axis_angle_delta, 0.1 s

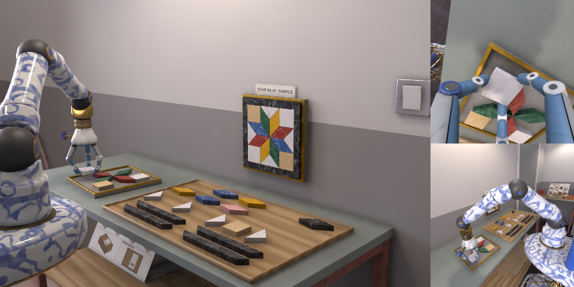R 437 387 51, -3 -2 -100, 99 -11 -3, 56, tips 0 -33 146, 32 19 146, -33 19 146. Base. Camera -325 -1110 491, 67 71 -22, 73 -69 -2

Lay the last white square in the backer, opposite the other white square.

position: 0.1 -0.1 -1.2; rotation: 0.77 -0.45 0.45 1.1; gripper: 4.2; thumb: 0.0 0.6 -0.3; index: -1.3 -0.5 -0.4; middle: 1.3 -0.5 -0.3
base: 0.0 0.0 0.0
